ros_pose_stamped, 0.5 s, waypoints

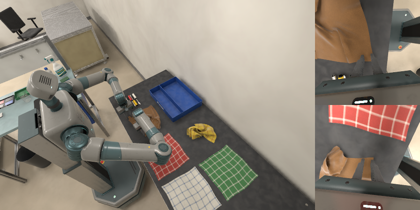R 441 -102 13, 0 0 -100, -99 -11 0, 24. L 392 124 13, 0 0 -100, -99 -14 0, 25. Base. Camera 322 -797 1150, 23 60 -77, 85 -50 -13
right_pose: {position: {x: 0.4410, y: -0.1016, z: 0.0132}, orientation: {x: -0.745, y: 0.667, z: -0.002, w: 0.000}}
right_gripper: {position: 0.0244}
left_pose: {position: {x: 0.3925, y: 0.1241, z: 0.0132}, orientation: {x: -0.753, y: 0.658, z: 0.001, w: 0.001}}
left_gripper: {position: 0.0248}
base: {forward: 0.0000, left: 0.0000, turn_left: 0.000}

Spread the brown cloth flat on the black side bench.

right_pose: {position: {x: 0.4481, y: -0.1009, z: 0.0115}, orientation: {x: -0.745, y: 0.667, z: -0.002, w: 0.001}}
right_gripper: {position: 0.0099}
left_pose: {position: {x: 0.3989, y: 0.1253, z: 0.0105}, orientation: {x: -0.754, y: 0.657, z: 0.002, w: -0.001}}
left_gripper: {position: 0.0102}
base: {forward: 0.0000, left: -0.0001, turn_left: 0.000}
